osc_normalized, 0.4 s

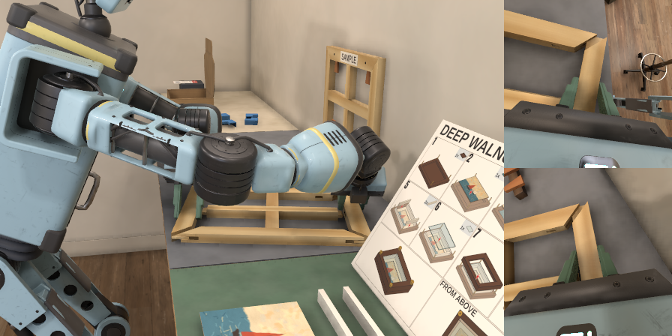R 651 -207 19, 14 60 -79, 97 -24 0, 35. L 284 -195 20, -14 -56 -82, -97 25 -1, 35. Base. Camera 205 -1249 459, 19 93 -30, 98 -20 1

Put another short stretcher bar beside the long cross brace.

[-0.057, 0.015, 0.000, 0.000, 0.000, 0.000, 0.58, 0.063, -0.014, 0.000, 0.000, 0.000, 0.000, 0.58, 0.000, 0.000, 0.000]
